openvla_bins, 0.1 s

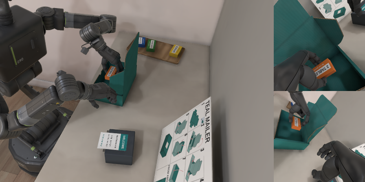R -142 45 952, 9 62 78, 77 -54 34, 45, tips 15 17 124, 21 77 126, 4 76 125, -13 77 122, -28 80 109. L -125 -94 1143, -4 70 72, -96 -23 17, 38, tips 15 -20 124, 23 -73 125, 6 -73 125, -10 -42 56, -22 -42 51. Base. Camera 1674, 4 -70 -71

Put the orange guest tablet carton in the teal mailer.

128 128 128 128 128 128 119 128 128 128 128 128 128 128 128 128 128 128 128 128 128 128 127 133 124 128 128 128 61 128 128 128 128 128 128 128 128 128 128 128 128 128 128 128 128 128 128
